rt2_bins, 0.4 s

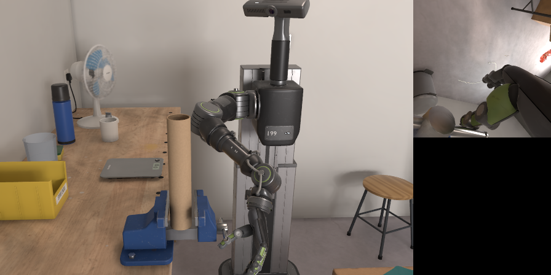R 654 -222 897, 36 -83 -44, 53 56 -64, 75, tips 23 10 115, 25 99 110, 7 102 114, -11 102 110, -29 97 91. Camera 1442 -328 1498, -94 4 -34, 5 100 0

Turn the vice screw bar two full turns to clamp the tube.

0 78 124 158 115 128 118 0 123 122 127 128 128 128 128 128 128 128 128 128 128 128 128
